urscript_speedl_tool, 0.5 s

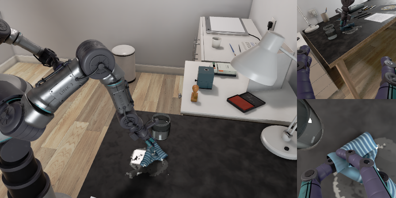R 19 629 620, 50 85 16, 30 0 -95, 0, tips 0 -9 94, 8 -7 94, -8 9 94. L -344 513 909, 71 17 -68, -69 35 -63, 83, tips 0 50 96, 8 -49 97, -8 -49 97. Camera 1425, 0 58 82, 100 0 0

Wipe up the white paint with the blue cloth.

speedl(in_tool([-0.058, -0.072, -0.035, 0.00, 0.00, 0.00]), a=5) # right
rq_move(255) # right
set_thumb([0.000, 0.000, 0.000]) # right
set_index([0.000, 0.000, 0.000]) # right
set_middle([0.000, 0.000, 0.000]) # right
speedl(in_tool([0.000, 0.000, 0.000, 0.00, 0.00, 0.00]), a=5) # left
rq_move(0) # left
set_thumb([0.000, 0.000, 0.000]) # left
set_index([0.000, 0.000, 0.000]) # left
set_middle([0.000, 0.000, 0.000]) # left
